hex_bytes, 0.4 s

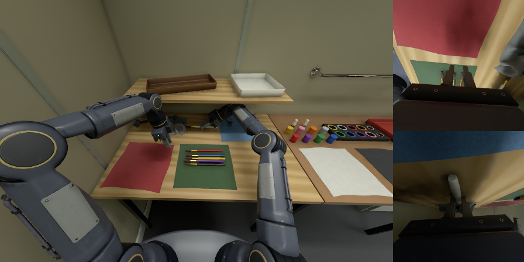R 39 532 634, -76 65 4, -5 0 -100, 14. L -133 462 422, 17 99 0, 2 0 100, 21. Base. Head 0 42. Camera 549, 0 67 74, 100 0 0

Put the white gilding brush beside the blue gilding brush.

7D78447C58317E37C5E61800800800800800800CF4800800800800800
